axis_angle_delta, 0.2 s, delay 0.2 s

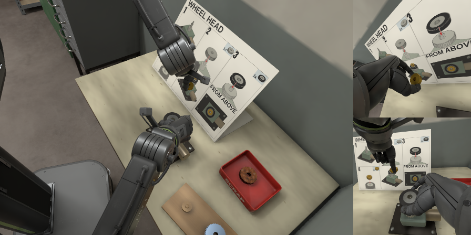R 500 -42 928, -6 70 -71, 100 8 0, 32, tips 13 9 104, 12 69 105, 5 38 53, -9 35 47, -18 35 43. L 574 63 954, 0 0 -100, -64 -77 0, 14, tips 13 -20 104, 13 -57 105, 6 -37 53, -8 -36 47, -18 -35 43. Base. Camera 374 -377 1458, 21 53 -82, 96 -25 9

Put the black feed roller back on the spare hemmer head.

right position: 0.0 0.1 -0.6; rotation: 0.08 0.04 1.00 0.7; gripper: 1.7; thumb: 0.1 2.6 -0.5; index: 0.4 -2.5 -0.5; middle: 0.0 0.0 0.0; ring: 0.0 0.0 0.0; little: 0.0 0.0 0.0
left position: 0.0 0.0 0.0; gripper: 0.0; thumb: 0.1 -1.6 -0.5; index: 0.2 1.6 -0.5; ring: 0.0 0.1 0.0; little: 0.0 0.0 0.0
base: 0.0 0.0 0.0
